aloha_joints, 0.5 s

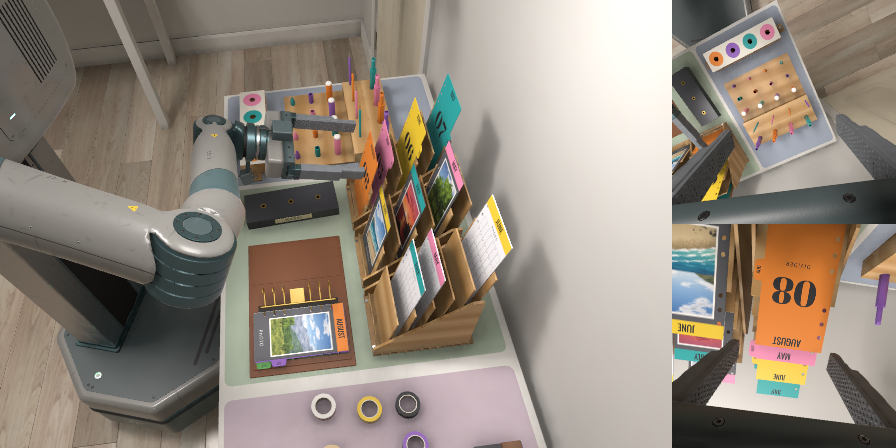R joints 72 6 -115 111 -12 -91 109, 620 126 189, 93 28 -25, -29 96 0, 110. L joints 116 68 -96 111 -74 103 -135, 503 421 420, 0 0 -100, 0 100 0, 128. Torso joints 778. Camera 745 -536 909, -14 55 -82, 98 18 -5
[2.025, 1.182, -1.672, 1.936, -1.295, 1.806, -2.363, 1.00, 1.264, 0.100, -2.008, 1.932, -0.201, -1.594, 1.894, 0.86, 0.778]

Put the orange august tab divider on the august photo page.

[2.026, 1.182, -1.671, 1.936, -1.294, 1.806, -2.363, 1.00, 1.234, 0.070, -2.017, 1.789, -0.262, -1.508, 1.920, 0.86, 0.777]
